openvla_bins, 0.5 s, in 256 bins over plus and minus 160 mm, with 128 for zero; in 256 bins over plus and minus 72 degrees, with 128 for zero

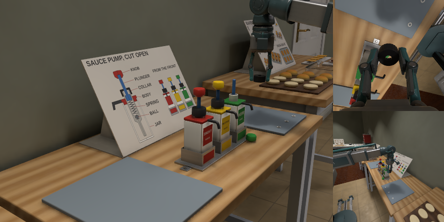R 304 -114 1174, 1 96 30, 97 6 -22, 37. Base. Camera 425, -1 -96 -29

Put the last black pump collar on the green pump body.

65 99 60 128 87 115 0 128 128 128
